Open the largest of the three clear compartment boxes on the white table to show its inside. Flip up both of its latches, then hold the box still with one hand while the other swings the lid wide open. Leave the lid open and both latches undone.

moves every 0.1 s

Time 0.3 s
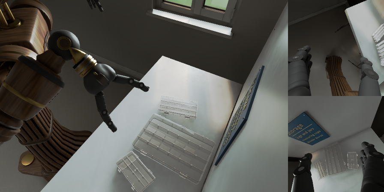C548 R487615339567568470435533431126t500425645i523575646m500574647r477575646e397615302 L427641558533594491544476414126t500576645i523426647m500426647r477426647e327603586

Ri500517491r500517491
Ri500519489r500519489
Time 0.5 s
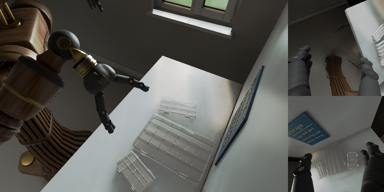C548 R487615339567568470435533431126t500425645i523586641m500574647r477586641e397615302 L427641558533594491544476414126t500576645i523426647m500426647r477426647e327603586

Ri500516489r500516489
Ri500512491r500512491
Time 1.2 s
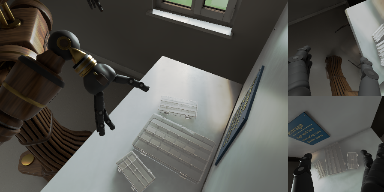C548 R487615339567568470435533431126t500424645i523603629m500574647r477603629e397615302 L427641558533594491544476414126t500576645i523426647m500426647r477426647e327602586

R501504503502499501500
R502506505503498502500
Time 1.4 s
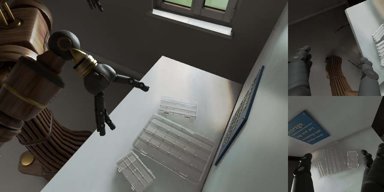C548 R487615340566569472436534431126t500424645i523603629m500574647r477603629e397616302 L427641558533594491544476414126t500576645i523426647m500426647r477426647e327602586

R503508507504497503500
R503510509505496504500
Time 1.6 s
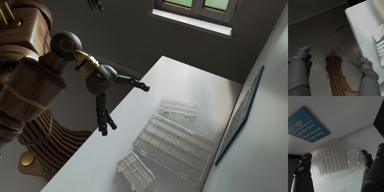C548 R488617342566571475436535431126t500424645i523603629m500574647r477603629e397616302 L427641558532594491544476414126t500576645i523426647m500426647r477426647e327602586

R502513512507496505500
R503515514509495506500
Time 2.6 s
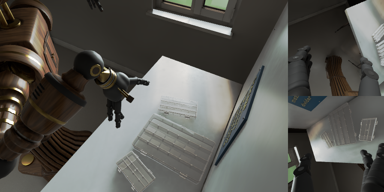C548 R490636365543586527441550437126t500424645i523603629m500574647r477603629e404625302 L427641558533594491544476414126t500576645i523426647m500426647r477426647e327603586

R499510529522494510500e507514502
R498508529523495511500e507516502
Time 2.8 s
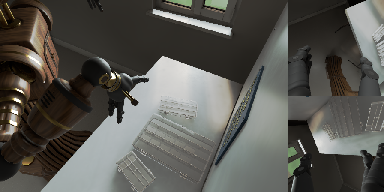C548 R490638372535583543439556443126t500424645i523603629m500574647r477603629e406628303 L427641558533594491544476414126t500576645i523426647m500426647r477426647e327602586

R498504528524496511500 L499499500
R500501527526496511500
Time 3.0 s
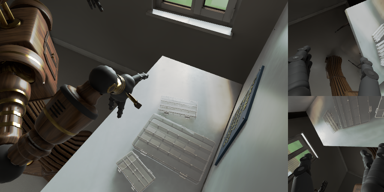C548 R489639379527576559436560452126t500424645i523603629m500574647r477603629e407631303 L427641558533594491544476414126t500576645i523426647m500426647r477426647e327603586

R502497524527498511500
R504494521528499512500
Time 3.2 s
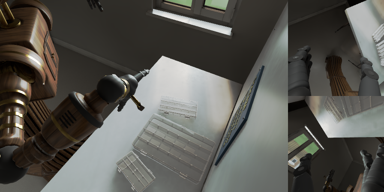C548 R489639385520564574432563463126t500424645i523603629m500574647r477603629e408633304 L427641558533594491544476414126t500576645i523426647m500426647r477426647e327603586

R506491517528500512500
R510489512529502513500
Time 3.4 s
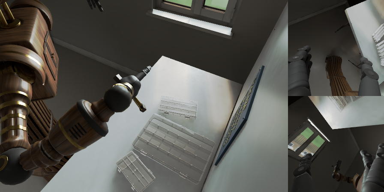C548 R490636389514548586426563477126t500424645i523603629m500574647r477603629e410640305 L427641558533594491544476414126t500576645i523426647m500426647r477426647e327603586

R514487507530504514500
R519486503530507515500
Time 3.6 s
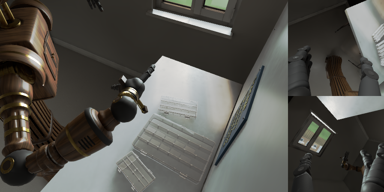C548 R493633391513529595419558493126t500424645i523603629m500574647r477603629e410644306 L427641558533594491544476414126t500576645i523426647m500426647r477426647e327603586

R524486497530509516500
R529488491531512517500
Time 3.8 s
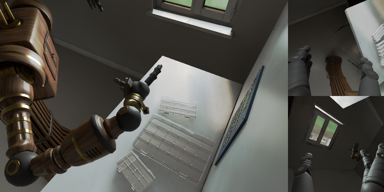C548 R499630390517509598412547511126t500424645i523603629m500574647r477603629e411649307 L427641558533594491544476414126t500576645i523426647m500426647r477426647e327603586

R534490486531515520500
R537492483529516522500
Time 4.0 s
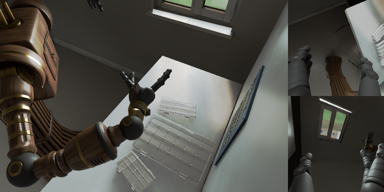C548 R506627387528489595409528530126t500424645i523603629m500574647r477603629e410652307 L427641558533594491544476414126t500576645i523426647m500426647r477426647e327603586

R536495483525517522500
R533499485520516521500
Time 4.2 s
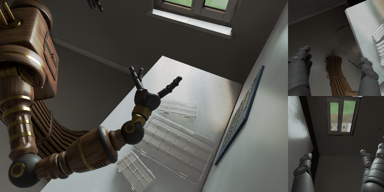C548 R515626383543477587411505545126t500424645i523603629m500574647r477603629e409654308 L427641558532594491544476414126t500576645i523426647m500426647r477426647e327603586

R528500488516515520500
R524502490514514519500
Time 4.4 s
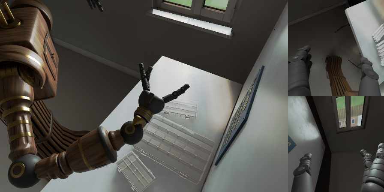C548 R522626379556473578417485554126t500424645i523603629m500574647r477603629e408655307 L427641558533594491544476414126t500576645i523426647m500426647r477426647e327603586

R521505491513514519500
R519508490513514519500
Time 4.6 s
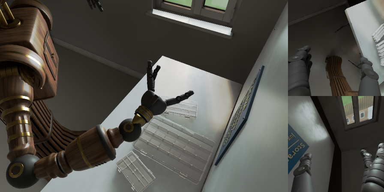C548 R527627377568475569427468560126t500424645i523603629m500574647r477603629e408654307 L427641558533594491544476414126t500576645i523426647m500426647r477426647e327603586

R518511488513513519500
R515515488513513519500
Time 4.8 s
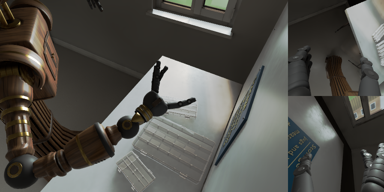C548 R530629375575478562435456562126t500424645i523603629m500574647r477603629e407654307 L427641558533594491544476414126t500576645i523426647m500426647r477426647e327603586

R512518488512513518500
R510520487512513518500
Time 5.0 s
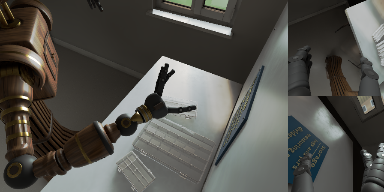C548 R534634371585485550453438562126t500424645i523603629m500574647r477603629e407653306 L427641558532594491544476414126t500576645i523426647m500426647r477426647e327603586

R507522487511513518500
R504524487510512518500
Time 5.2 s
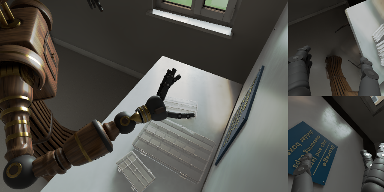C548 R536639368591493540468427560126t500424645i523603629m500574647r477603629e406653306 L427641558533594491544476414126t500576645i523426647m500426647r477426647e327603586

R502526487510512517500
R500529486509513517500
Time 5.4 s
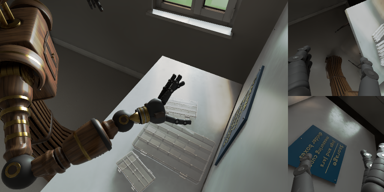C548 R536645365595502531483419556126t500424645i523603629m500574647r477603629e406653306 L427641558533594491544476414126t500576645i523426647m500426647r477426647e327603586

R498533485508513517500
R496535484507512517500
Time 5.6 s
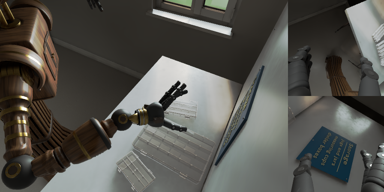C548 R536653361597513522500414551126t500424645i523603629m500574647r477603629e406653306 L427641558532594491544476414126t500576645i523426647m500426647r477426647e327603586

R494536485507512517500
R492536486506511517500
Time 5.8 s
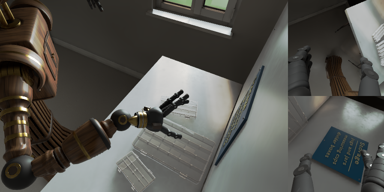C548 R535661358596524515515412546126t500424645i523603629m500574647r477603629e405654306 L427641558533594491544476414126t500576645i523426647m500426647r477426647e327603586

R490535488505510517500
R488534489505509516500
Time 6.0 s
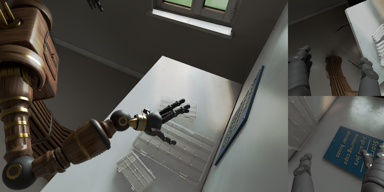C548 R533669355593536509530413540126t500424645i523603629m500574647r477603629e405656307 L427641558533594491544476414126t500576645i523426647m500426647r477426647e327603586

R486533491504508515500
R485532492504507515500
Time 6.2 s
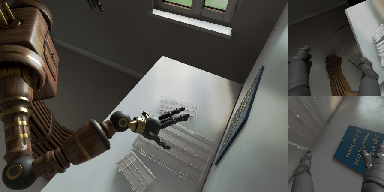C548 R530677353589546504542416535126t500424645i523603629m500574647r477603629e404656306 L427641558532594491544476414126t500576645i523426647m500426647r477426647e327603586

R485531493504507515500
R485530494503506514500
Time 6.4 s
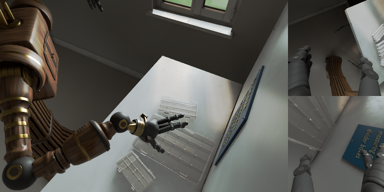C548 R526684351583556502553420530126t500424645i523603629m500574647r477603629e404658307 L427641558533594491544476414126t500576645i523426647m500426647r477426647e327603586

R485528495503505513500
R486525496503504511500
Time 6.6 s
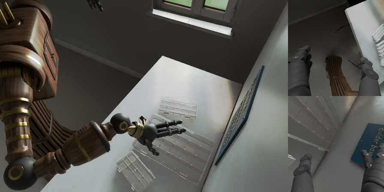C548 R523691350577563500561425526126t500424645i523603629m500574647r477603629e404659307 L427641558532594491544476414126t500576645i523426647m500426647r477426647e327603586

R487521497503503510500
R489517499502502509500
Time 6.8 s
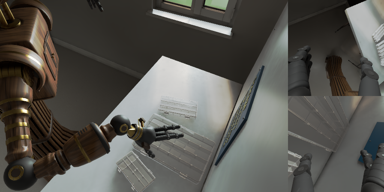C548 R520696350572569500567429522126t500424645i523603629m500574647r477603629e403660307 L427641558533594491544476414126t500576645i523426647m500426647r477426647e327603586

R491513499501502507500
R494509500501501504500
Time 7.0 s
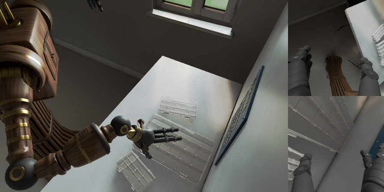C548 R518699349568573499571433521126t500424645i523603629m500574647r477603629e403662308 L427641558533594491544476414126t500576645i523426647m500426647r477426647e327603586

R496504500501500502500
R498501499
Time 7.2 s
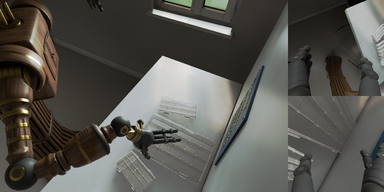C548 R517701349567574500573434520126t500424645i523603629m500574647r477603629e403661308 L427641558532594491544476414126t500576645i523426647m500426647r477426647e327603586

hold
hold
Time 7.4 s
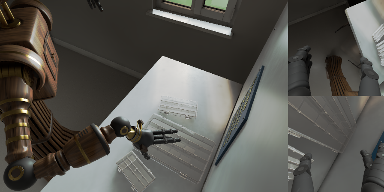C548 R517701349567574500573434520126t500424645i523603629m500574647r477603629e403660307 L427641558533594491544476414126t500576645i523426647m500426647r477426647e327603586

hold
R508504495500500499500t500505500m500495500
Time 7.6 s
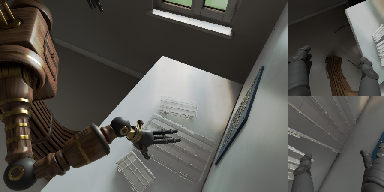C548 R517701349567574500572434520126t500425645i523603629m500574647r477603629e403660307 L427641558533594491544476414126t500576645i523426647m500426647r477426647e327603586

R515508490500500497500t500509500m500491500
R518511488500500496500t500507502i500499501m500495502r500499501
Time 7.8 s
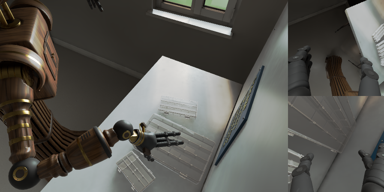C548 R521703346569572500571432520118t500431646i523603629m500567647r477603629e403665310 L427641558533594491544476414126t500576645i523426647m500426647r477426647e327603586

R518511488500500496500t500512503i500495504m500481504r500495504
R517511488500501496500t500504499i500499500m500495499r500499500
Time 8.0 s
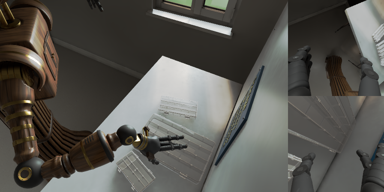C548 R525706344571570500569430520106t500435647i523600631m500559650r477600631e404670312 L427641558533594491544476414126t500576645i523426647m500426647r477426647e327603586

R516511488500501496500t500507498i500501499m500495497r500501499
R516511489501500496500t500505498m500498497
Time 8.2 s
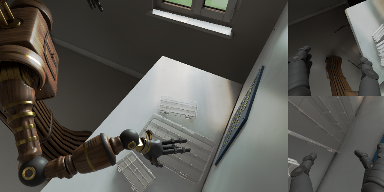C548 R529708341573568500567428519102t500438646i523602630m500558647r477602630e405674315 L427641558533594491544476414126t500576645i523426647m500426647r477426647e327603586

R515512490500500496500t500507499m500492499
R514513490500500496500t500508499m500489500
